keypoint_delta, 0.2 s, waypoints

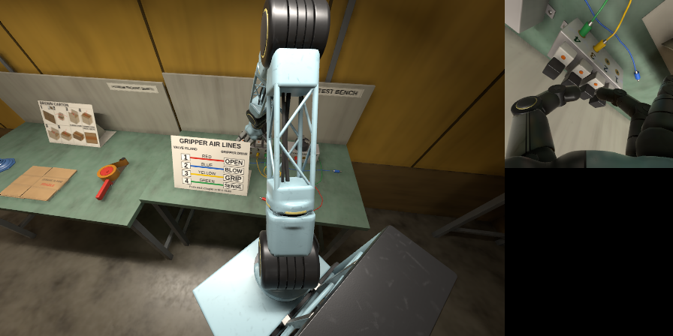R 20 711 856, -2 89 46, -83 24 -51, 25, tips 0 -25 158, 30 125 157, 0 23 160, -30 125 157. Base. Camera 1709, 0 75 66, 100 0 0

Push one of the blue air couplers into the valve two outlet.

R456491512496502498499507481t500500500i500499500m500500500 B500500500
